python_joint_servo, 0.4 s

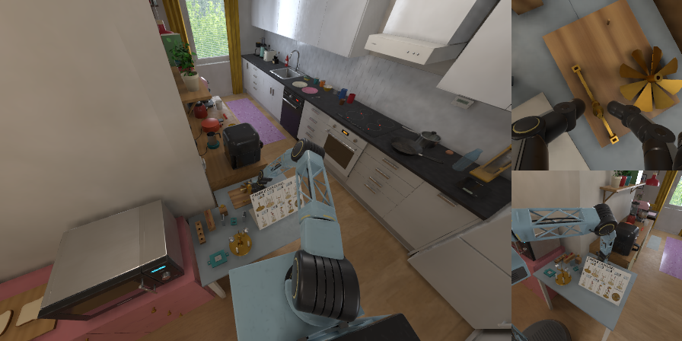R joints 25 86 27 77 -20 16 15, 809 8 82, 17 32 -93, 94 -35 5, 29, tips 0 -28 176, 30 125 157, 0 25 178, -30 124 157. Torso joints 886. Base. Camera 17 183 1237, 66 -17 -73, -25 -97 0
arm.servo_j([0.430, 1.505, 0.469, 1.345, -0.341, 0.281, 0.270])
arm.gripper.move(0.029)
arm.move_thumb(0.000, -0.028, 0.176)
arm.move_index(0.030, 0.125, 0.157)
arm.move_middle(0.000, 0.025, 0.178)
arm.move_ring(-0.030, 0.124, 0.157)
torso.move(0.886)
base.move(0.000, 0.000, 0.000)

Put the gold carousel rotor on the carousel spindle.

arm.servo_j([0.416, 1.553, 0.460, 1.295, -0.342, 0.279, 0.261])
arm.gripper.move(0.023)
arm.move_thumb(0.000, -0.025, 0.176)
arm.move_index(0.030, 0.126, 0.157)
arm.move_middle(0.000, 0.023, 0.178)
arm.move_ring(-0.030, 0.125, 0.158)
